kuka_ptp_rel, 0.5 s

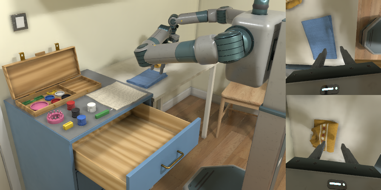R joints 85 41 -96 66 -95 69 -63, 783 -387 858, 20 0 -98, -98 2 -20, 68. L joints 72 3 -78 82 61 -96 -13, 643 -83 860, 16 1 -99, -99 -5 -16, 58. Torso joints 694. Base. Camera -330 1280 1548, 55 -69 -46, -78 -63 1

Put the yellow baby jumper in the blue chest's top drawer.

R: PTP_REL {A1 -0.46, A2 -0.56, A3 0.07, A4 -1.39, A5 0.13, A6 -0.40, A7 -0.82}
L: PTP_REL {A1 -0.23, A2 -2.18, A3 -0.29, A4 -3.74, A5 -0.67, A6 1.21, A7 -1.20}
